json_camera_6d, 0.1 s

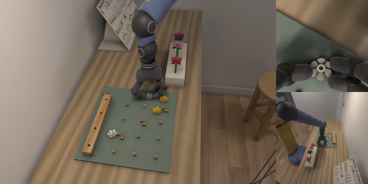R 54 18 1104, 7 70 71, 96 -23 14, 23, tips 0 -25 159, 15 20 160, -15 20 160. Base. Camera 817, -6 -70 -71
{"arm": {"position": [0.054, 0.018, 1.104], "rotation": [-0.257, -0.672, 0.694, 0.964, -0.227, 0.138], "gripper": 0.023, "thumb": [0.000, -0.025, 0.159], "index": [0.015, 0.020, 0.160], "middle": [-0.015, 0.020, 0.160]}, "base": [0.000, 0.000, 0.000]}

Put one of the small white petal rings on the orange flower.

{"arm": {"position": [0.053, 0.017, 1.103], "rotation": [-0.257, -0.672, 0.694, 0.964, -0.227, 0.138], "gripper": 0.019, "thumb": [0.000, -0.024, 0.158], "index": [0.015, 0.018, 0.159], "middle": [-0.015, 0.019, 0.159]}, "base": [0.000, 0.000, 0.000]}
